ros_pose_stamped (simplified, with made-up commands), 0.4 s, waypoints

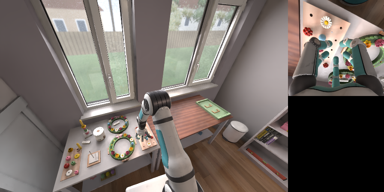R 546 42 105, 0 1 -100, 44 90 1, 43, tips 0 -30 147, 28 -9 147, 17 24 146, -17 24 147, -28 -9 146. Camera 28 164 965, 79 -22 -58, -26 -96 0
pose: {position: {x: 0.5461, y: 0.0422, z: 0.1055}, orientation: {x: -0.227, y: -0.974, z: -0.003, w: 0.002}}
gripper: {position: 0.0435}
thumb: {thumb_x: 0.0000, thumb_y: -0.0299, thumb_z: 0.1467}
index: {index_x: 0.0278, index_y: -0.0091, index_z: 0.1467}
middle: {middle_x: 0.0173, middle_y: 0.0242, middle_z: 0.1463}
ring: {ring_x: -0.0173, ring_y: 0.0239, ring_z: 0.1466}
little: {little_x: -0.0279, little_y: -0.0095, little_z: 0.1465}

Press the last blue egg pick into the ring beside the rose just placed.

pose: {position: {x: 0.5539, y: -0.0102, z: 0.0698}, orientation: {x: -0.258, y: -0.966, z: -0.001, w: -0.001}}
gripper: {position: 0.0437}
thumb: {thumb_x: 0.0000, thumb_y: -0.0302, thumb_z: 0.1465}
index: {index_x: 0.0277, index_y: -0.0092, index_z: 0.1467}
middle: {middle_x: 0.0178, middle_y: 0.0244, middle_z: 0.1463}
ring: {ring_x: -0.0172, ring_y: 0.0239, ring_z: 0.1467}
little: {little_x: -0.0281, little_y: -0.0095, little_z: 0.1465}
